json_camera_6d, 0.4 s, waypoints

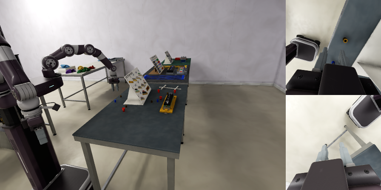R -446 194 656, 7 93 37, -61 -25 75, 34. L -280 -53 1500, 7 93 37, 99 -2 -14, 34. Base. Camera 569, -7 -93 -36
{"right": {"position": [-0.446, 0.194, 0.656], "rotation": [-0.790, 0.274, -0.548, -0.609, -0.253, 0.752], "gripper": 0.034}, "left": {"position": [-0.280, -0.053, 1.500], "rotation": [0.120, -0.371, 0.921, 0.990, -0.018, -0.137], "gripper": 0.034}, "base": [0.000, 0.000, 0.000]}

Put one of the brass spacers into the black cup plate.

{"right": {"position": [-0.446, 0.194, 0.656], "rotation": [-0.791, 0.274, -0.548, -0.609, -0.254, 0.752], "gripper": 0.034}, "left": {"position": [-0.234, -0.025, 1.526], "rotation": [-0.213, -0.346, 0.914, 0.974, -0.145, 0.173], "gripper": 0.034}, "base": [0.000, 0.000, 0.000]}
